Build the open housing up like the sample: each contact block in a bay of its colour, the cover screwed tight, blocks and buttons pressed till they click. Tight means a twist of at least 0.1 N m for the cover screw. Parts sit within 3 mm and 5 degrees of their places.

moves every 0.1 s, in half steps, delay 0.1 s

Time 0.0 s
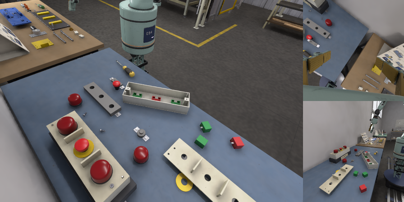C548 R390560452480595476406487531176e454388530

hold
R501496498502494501500
R504492498503486502500
R515486493505472504500
R532480484508454506500
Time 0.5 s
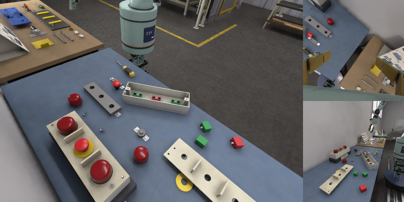C548 R391559452481595476403485519176e455387531

R551478470511440505500
R567480459509434504500
R578486451508432503500
R589490446507430500500
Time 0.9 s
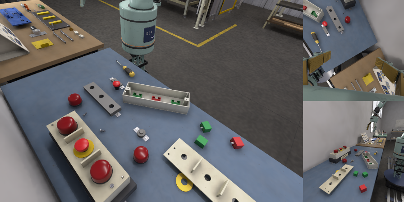C548 R405554444487596476406480471176e460386530

R592494441506430499500
R595498438504430498500
R602500435502430497500
R604502432501430496460
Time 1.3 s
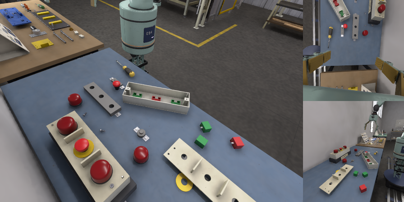C548 R422554432496597477430481431176e463387526

R603504434499432494460
R605504433496432495460
R605506433495432494500
R607508432493434492460
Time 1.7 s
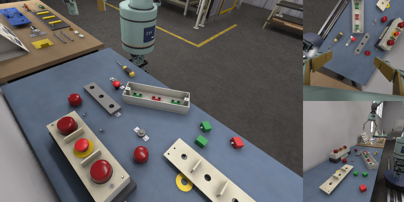C548 R448554416508598480481482404153e468390514

R605512431493436490460
R605512431491436491460
R604514432490438490460
R605516433490440490460
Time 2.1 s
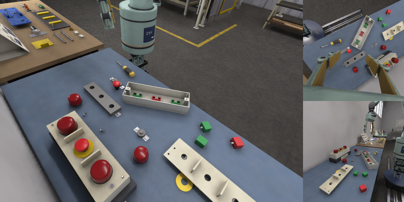C548 R470557401520597484527479406096e472396500

R604516432488440489463
R604518432485440489500
R604520432484442488500
R604522432482444487500
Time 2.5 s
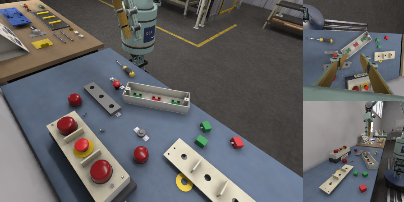C548 R493561387530595489565471430059e477403485

R602524431481444486500
R603524434479444487500
R604526432478446486500
R603528434478446486500
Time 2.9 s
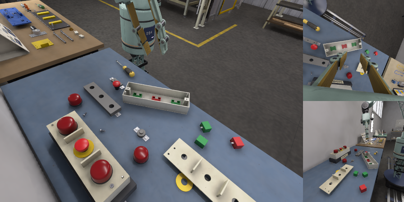C548 R515566372540591493585460467059e484414470

R601532433476446485500
R603534434475448484500
R600536434473450483500
R600538434471450482500
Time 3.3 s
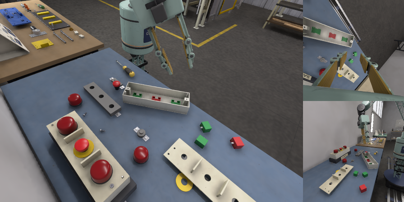C548 R537572358549587498587451511059e492428454

R600542434470450480500
R599544436468450479500
R596548436465452480500
R595554438464452478500
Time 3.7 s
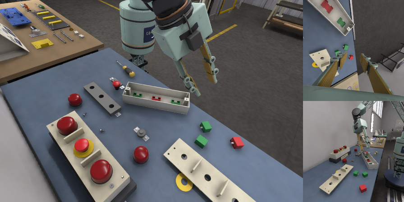C548 R558582344559581502568449553059e499446439

R594560440462452477500
R591566440460454476500
R587570445459454475500
R579576449457456474500
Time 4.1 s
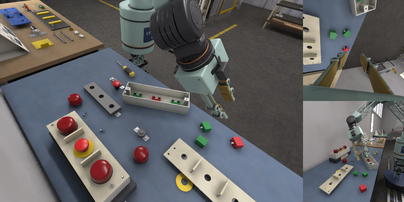C548 R577595332568573507534461586059e507470425

R569584453458460472500
R560588462458464472500
R550592469460468473500
R534590480463472476500
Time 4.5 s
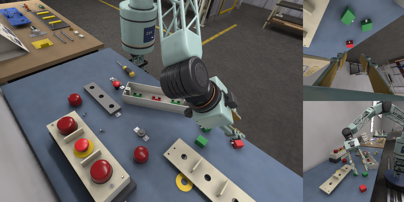C548 R589611324575565510503482598059e510491417

R519580487471480479500
R509554494482490484500
R502530497
hold
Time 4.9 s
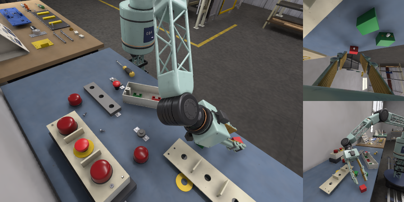C548 R594625322581558511487499599059e511513412

hold
R500502500
hold
hold
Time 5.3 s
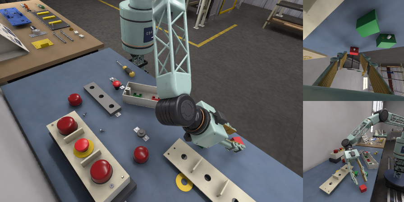C548 R594626322581557510488500599059e511513412

hold
R500510500
R499522502
R502530501498500499500
R506530502
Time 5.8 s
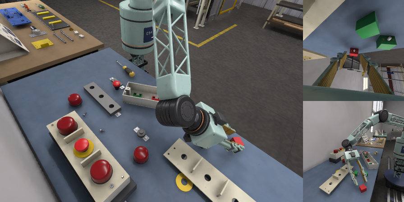C548 R594629322581557510488500599059e511516411

R509524501
R509514501
R504504501
hold
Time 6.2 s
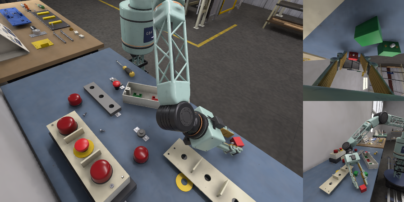C548 R595633323582557510488500599059e512518411

hold
R500500500500502500469
hold
hold
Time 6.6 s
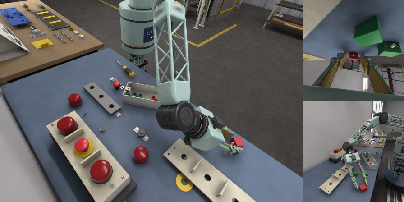C548 R595633323582557509488500599059e512518411

hold
hold
hold
hold
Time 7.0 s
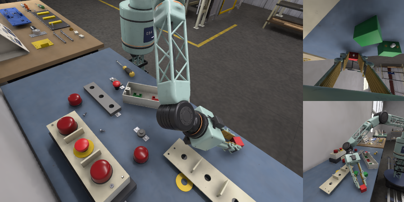C548 R595633323582557509489500599039e512518411

hold
R498484499
R497466500502500501500
R487434508510504507500
R474412518522508514500
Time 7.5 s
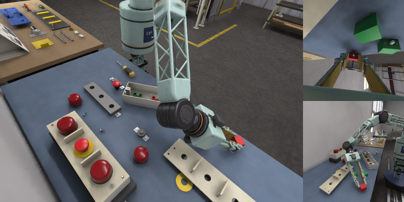C548 R595628323581557509490499599039e511510412

R452402535538516523500
R435412544549522531500
R421428554556526536500
R413444558558528540500
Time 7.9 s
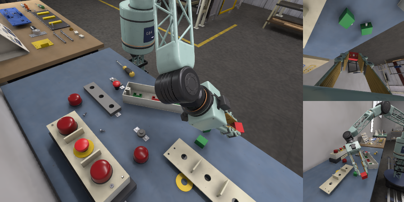C548 R586611329575565512506476597039e509491417

R411460561558530540500
R410470563554530542500
R409482560550532544500
R408490562550534547500
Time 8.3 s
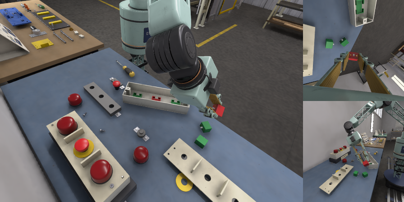C548 R567601342561576522539447575039e504474423

R408496562547536547500
R408504562543536549500
R409512560541538552500
R410520558540538554500
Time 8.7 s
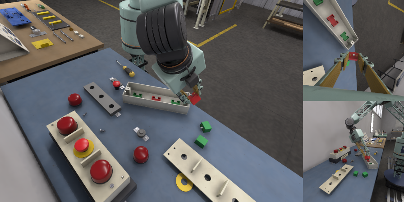C548 R544600357542584535578447534039e500465427

R414530556537536554500
R418538554535536558500
R425554549531534560500
R433568545528532557500
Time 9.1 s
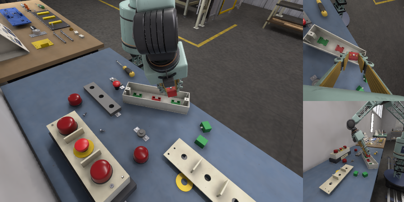C548 R526607369522586547597477497039e500468426

R453576530520518537500
R473574517513506517500
R489552509
R498526503
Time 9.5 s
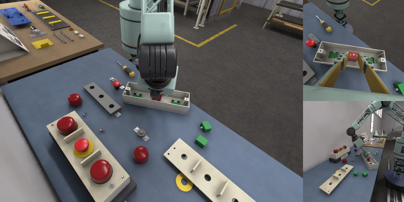C548 R518622375510582557599500483039e501481420

hold
hold
hold
hold
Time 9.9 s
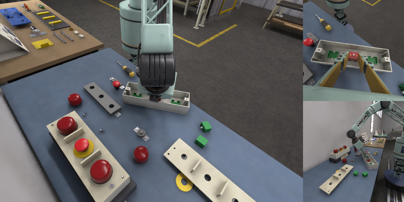C548 R518624375509582556599500483039e501481420

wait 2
R499502502
hold
R499502502501500498500
R499504502
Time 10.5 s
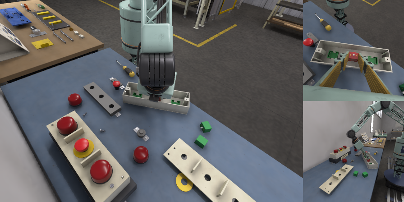C548 R518624376509582556599500483039e501481420

R499508502
R500510500
R501510498
R500512500
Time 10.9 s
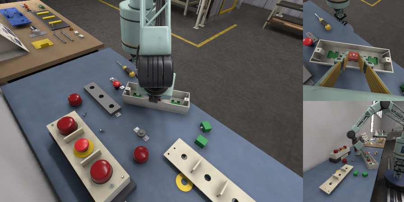C548 R518625376510582557599500483039e501482420

R500510500
R500508500
R500508500
R500512500
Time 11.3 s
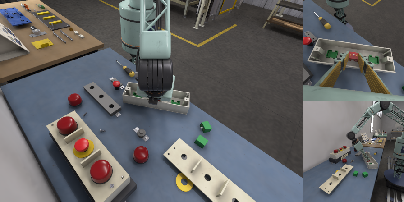C548 R518627376510582557599500483039e501484419

R500516500
R500520500
hold
R500520500
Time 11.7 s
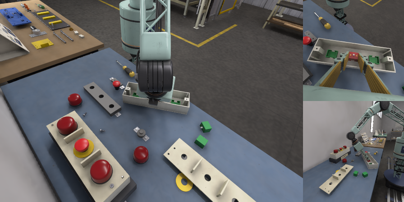C548 R518628376510581557599500483039e501485419

hold
hold
R500512503
R500504503497500500515
R500502503
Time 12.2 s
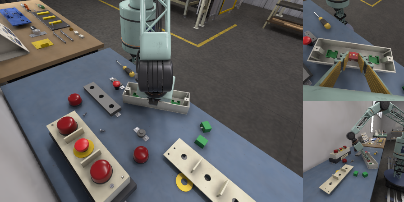C548 R518628376510581557599500483039e501485419

R500502503
hold
hold
hold
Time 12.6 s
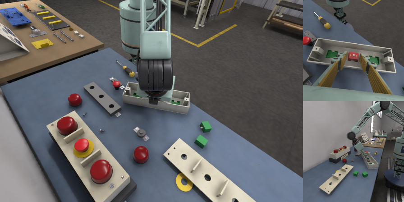C548 R518628376510582556599500483054e501483419

R500498500
R500492500
R500484500
R501466498498502506500
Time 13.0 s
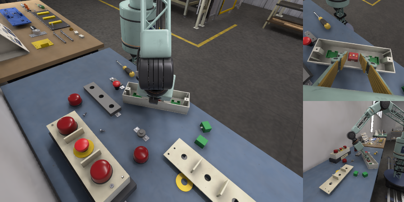C548 R518626376510582556599500483054e501482420

R505448494492502514500
R520440483483504527500
R536442467473508537500
R553452452466508540500
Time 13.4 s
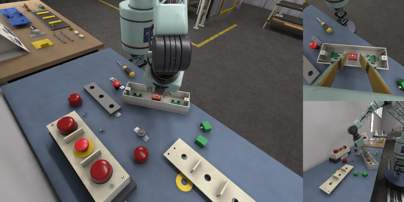C548 R521615372497589546596515478054e509469427

R562462442460508538504
R574476433457510535500
R583482424453510530500
R586492419451510523500
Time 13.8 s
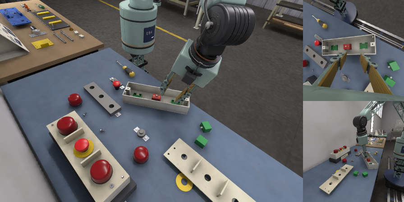C548 R534608360479595524589529465058e523462433

R587500418450512518500
R590512417449512512500
R588522416448512507500
R584534418447512501500
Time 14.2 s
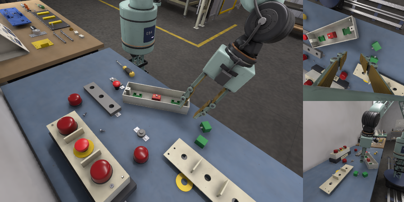C548 R552609342468595495581525447058e540464438

R577546425450512498500
R557560442458510494500
R537562460466508492500
R515546479478504494500
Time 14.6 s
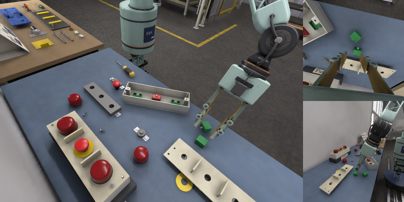C548 R567621327467589469574505433058e553474438

R507528490
hold
hold
R500502500
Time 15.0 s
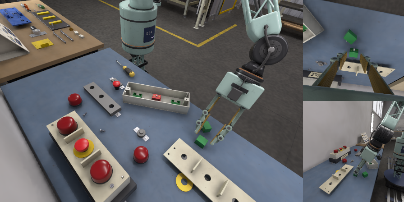C548 R567625326468588465574500433058e554475437

hold
hold
hold
R502508501
R502518501
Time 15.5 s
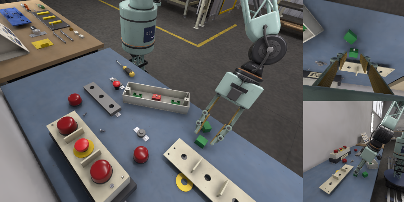C548 R567625326468588465574500433058e554475437

R501526498
R498526496
R497518498
R497510498
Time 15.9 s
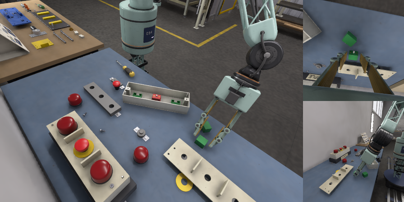C548 R567630326468588465574500433058e554479436

R498504499
hold
R500502500500500500470
hold
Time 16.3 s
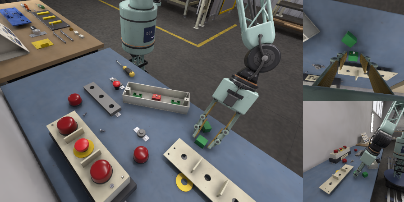C548 R567631326468588465574500433058e554480436

hold
hold
hold
hold
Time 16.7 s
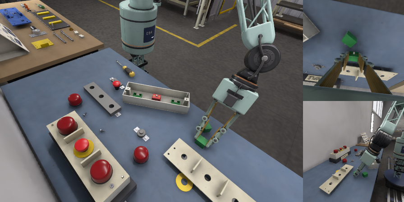C548 R567631326468588465574500433039e554480436

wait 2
R500488500500502497500
R502474501503504492500
R504458501507510480500
R508452499514516468500
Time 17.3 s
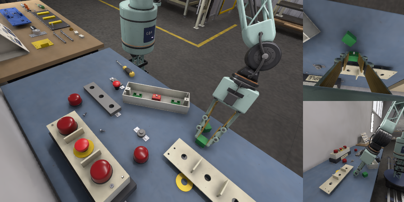C548 R567629326470589465573499432039e553478436

R511454498516520457500
R516460495517522453500
R520468493519522450500
R525474493519520447500
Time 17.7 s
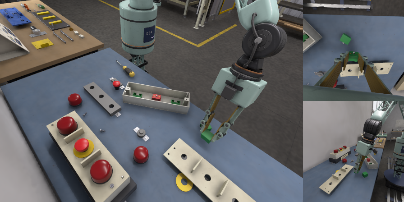C548 R570618325492597478558486420039e539469434

R525482493517522446500
R528484493517524446500
R529492491518524444500
R529500491518522444500
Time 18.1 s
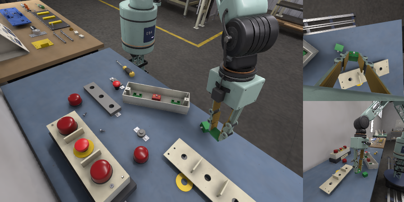C548 R576615324524596488537480409039e527471429

R529506491517524443500
R529512491518524441500
R527520490516526440500
R524528490515526442500
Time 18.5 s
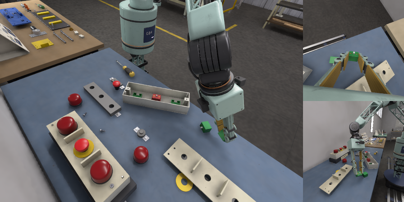C548 R582617323556583493512483402039e515480422

R521540491515526442500
R518550493516524445500
R510556493513522452500
R504552495509518464500
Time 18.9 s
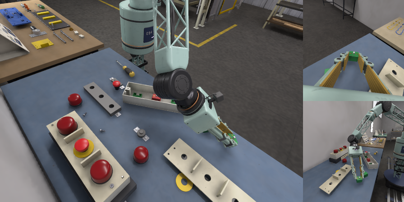C548 R587624322579561490492494401039e509493417

R500538497504510478500
R498522499
R500508500500502497500
hold
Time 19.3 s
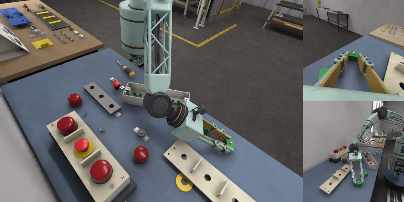C548 R587633321587547485483500401039e505506413

hold
R502502501502498501515
hold
R500502500500500500500
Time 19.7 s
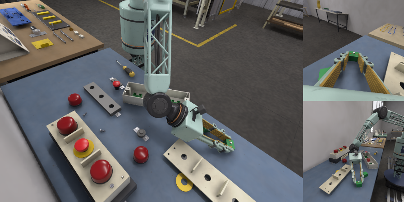C548 R587633321587547485483500401039e505506413

hold
hold
hold
R500498500
R500492500
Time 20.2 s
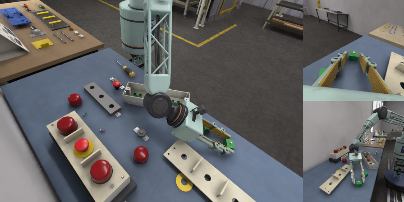C548 R587633321587547485483500401054e505506413

R500478500
R500454500499498502500
R500442500494492508500
R502450501482474521500
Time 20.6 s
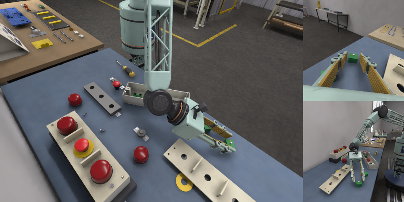C548 R587626321587547485484499401054e505498414

R506468502471460533500
R507480500467452542500
R506484502464450546494
R508490499464452546500
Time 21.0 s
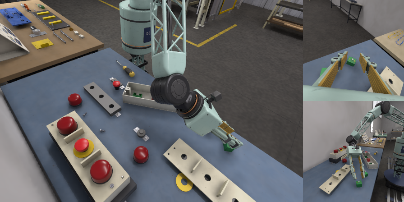C548 R588619321575566497516477404054e512492417

R510494500465452548500
R512496501466452550500
R510500500468452551500
R508502499468452551500
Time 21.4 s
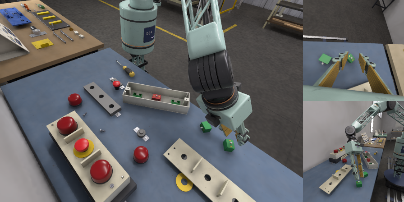C548 R590618322554584501553467422048e522488421

R510504500468450554500
R509506501468450554500
R508512499471452553500
R504514501476456550500
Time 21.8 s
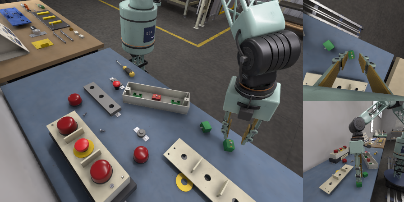C548 R592619322523597494586477455048e538484427

R504516498481464540500
R501514498488480526500
R498512499494492515500
hold
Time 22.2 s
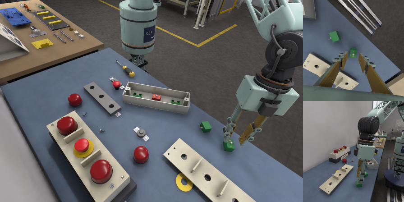C548 R592622321499599484598498482048e550486431

R500504503
hold
R500502500500500500500
hold
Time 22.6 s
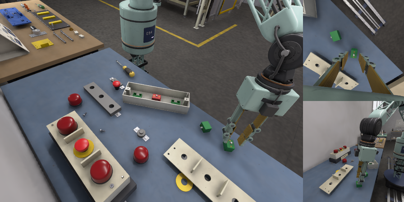C548 R593623321497599483598500482048e551486431

hold
R502502501500498500500
R503506502
R503520502
